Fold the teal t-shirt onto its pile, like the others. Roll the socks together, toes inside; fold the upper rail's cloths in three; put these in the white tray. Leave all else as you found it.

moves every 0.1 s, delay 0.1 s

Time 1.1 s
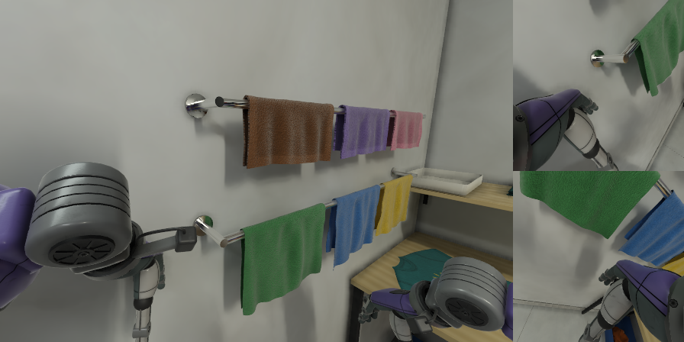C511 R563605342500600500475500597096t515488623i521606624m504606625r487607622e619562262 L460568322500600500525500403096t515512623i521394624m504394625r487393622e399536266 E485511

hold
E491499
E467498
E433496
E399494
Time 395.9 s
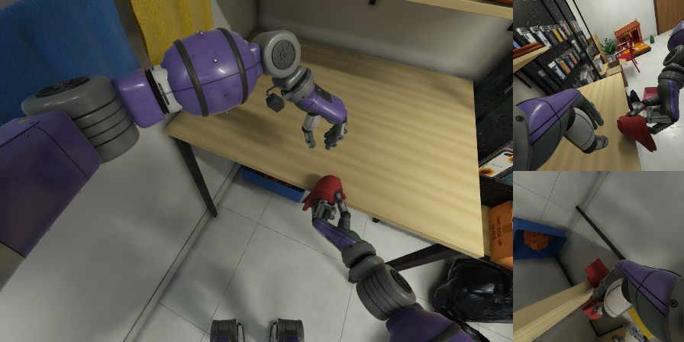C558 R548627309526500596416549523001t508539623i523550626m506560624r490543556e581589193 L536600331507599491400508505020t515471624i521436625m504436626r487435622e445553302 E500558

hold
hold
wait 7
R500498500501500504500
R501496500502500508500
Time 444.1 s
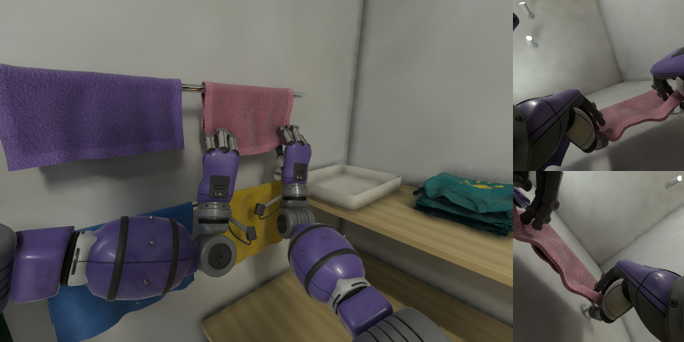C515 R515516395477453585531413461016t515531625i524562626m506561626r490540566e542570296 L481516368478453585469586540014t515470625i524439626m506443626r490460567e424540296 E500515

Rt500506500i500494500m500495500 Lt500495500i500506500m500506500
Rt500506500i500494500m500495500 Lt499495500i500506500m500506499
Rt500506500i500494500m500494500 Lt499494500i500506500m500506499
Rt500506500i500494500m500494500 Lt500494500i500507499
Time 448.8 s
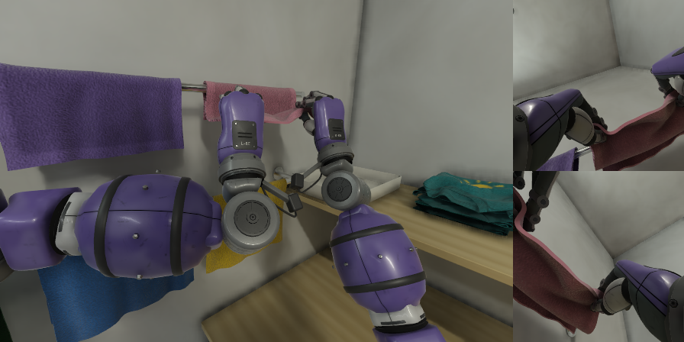C515 R526497381471478593514403482000t515539626i523550626m508551626r490543556e552583290 L491497354471478593486597518000t514464626i524450626m508451626r490457555e427530296 E500515

R511472486494500495500e476488506 L511472486494500496500e513481499
R511473486493500495500e489484508 L512472485494500495500e514482499
R512472486493500496500e503482509 L511472485494500495500e515483499
R512471486493500496500e514479510 L512471486494500495500e517482499
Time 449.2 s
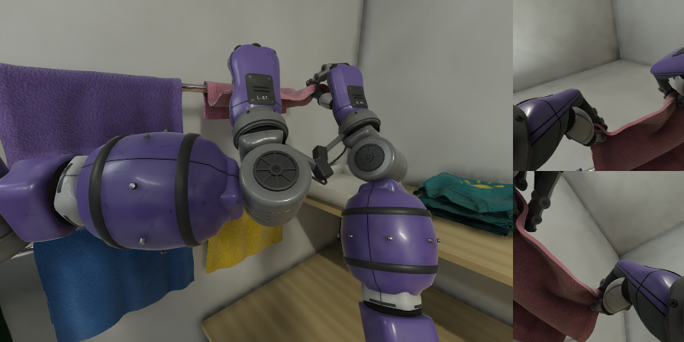C515 R531486375470488595507401490000t515539626i523550626m508551626r490543556e543579292 L496486348470489595493599510000t514464626i524450626m508451626r490457555e432523296 E500515

R512471487494500495500e523477510 L512471487494500495500
R512473488494500495500e531475509 L513473488494500496500
R514474489494500496500e536473507 L514474489494500496500
R515473489494500496500e540470504 L515474490494500496500
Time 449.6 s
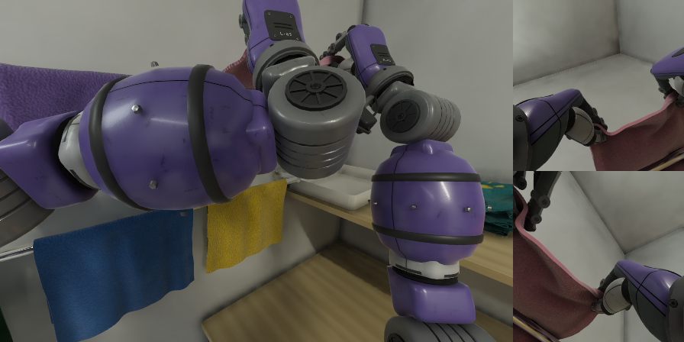C515 R536475370469499595500400499000t515539626i523550626m508551626r490543556e552569296 L501475343470499595499600501000t514464626i524450626m508451626r490457555e440515295 E500515

R515475491495500496500e534468503 L515474490495500496500
R515475491495500496500 L515474490495500496500
R514476492494500495500 L515475491495500496500
R515476495493500494500 L516477494494500495500
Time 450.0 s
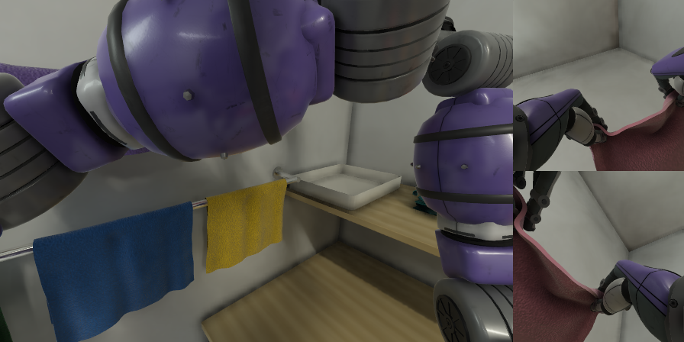C515 R542464366470508595495400507000t515539626i523550626m508551626r490543556e565557298 L507464339470509595505600492000t514464626i524450626m508451626r490457555e449508293 E500515

R516481500493500494500 L517482499493500494500
R515495510492500494500 L516496509492500493500e523488491
R510510521491500493500 L513510517491500493500e517488491
R506518527492500492500 L510518523492500493500e512491493
